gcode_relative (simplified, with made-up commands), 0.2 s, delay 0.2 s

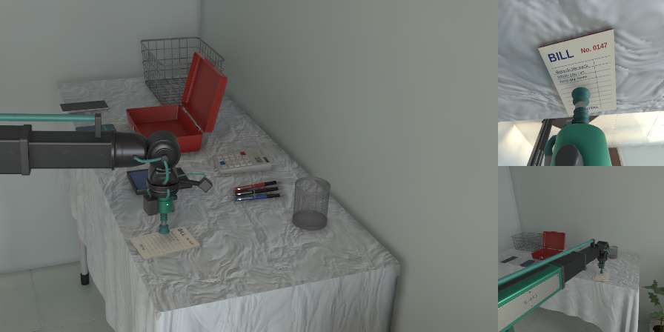R 686 423 27, 0 0 -100, 80 -61 0, 40. Camera 1355 -732 815, -35 84 -43, 92 40 4

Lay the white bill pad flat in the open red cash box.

G91 G1 X0.9 Y-0.6 Z-8.6 A0.0 B0.0 C0.0 S0.0
